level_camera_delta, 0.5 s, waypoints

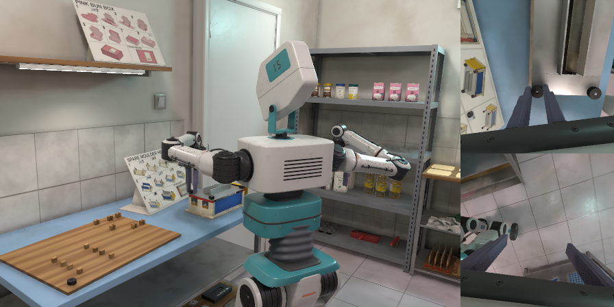R 508 463 1697, 0 100 0, 88 0 48, 128. L -172 522 1743, 0 100 0, 90 0 -43, 24. Base. Camera 635, 1 19 98, 100 -3 0

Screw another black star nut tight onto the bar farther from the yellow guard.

L501503501500529500476 B500500500
